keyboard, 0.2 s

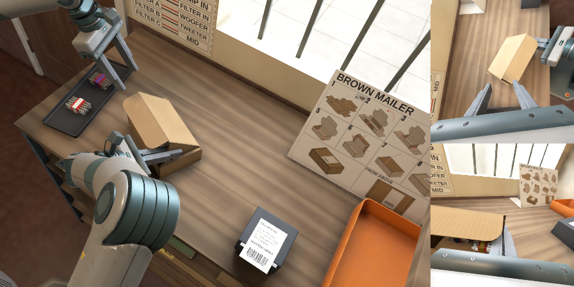R -30 797 494, 78 40 48, 52 1 -85, 2. L -173 676 649, 35 94 -4, -35 9 -93, 60. Base. Camera 888, 8 83 55, 100 -10 0

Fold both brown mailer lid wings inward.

R> x2 L> d26 r1 s31 e11 j7 z9
